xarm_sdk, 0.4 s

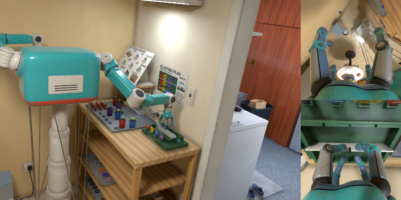R -192 -689 88, 0 -2 -100, 74 -68 2, 32, tips 0 -23 123, 23 0 123, 0 22 123, -23 0 123. L 415 51 366, 0 0 -100, 0 -100 0, 126, tips 0 73 123, 73 0 123, 0 -73 123, -73 0 123. Base. Camera -1573 418 872, 78 -54 -32, -53 -84 12
right.set_servo_cartesian([-192.4, -688.9, 88.1, 179.1, 0.9, 47.3])
right.set_gripper_position(213)
right.move_thumb(0.0, -22.9, 122.9)
right.move_index(22.8, 0.0, 122.7)
right.move_middle(0.0, 22.2, 122.6)
right.move_ring(-22.7, 0.0, 122.8)
left.set_servo_cartesian([414.5, 50.7, 365.6, 180.0, 0.2, 0.0])
left.set_gripper_position(850)
left.move_thumb(0.0, 72.7, 123.1)
left.move_index(72.8, 0.0, 123.1)
left.move_middle(0.0, -72.8, 123.1)
left.move_ring(-72.8, 0.0, 123.1)
base.move(0.0, 0.0, 0.0)

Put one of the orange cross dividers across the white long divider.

right.set_servo_cartesian([-123.7, -649.1, 131.3, 179.1, 0.8, 47.3])
right.set_gripper_position(210)
right.move_thumb(0.0, -22.8, 123.3)
right.move_index(23.0, 0.0, 122.8)
right.move_middle(0.0, 22.2, 123.6)
right.move_ring(-23.0, 0.0, 122.9)
left.set_servo_cartesian([414.5, 51.1, 365.5, 179.9, 0.2, 0.0])
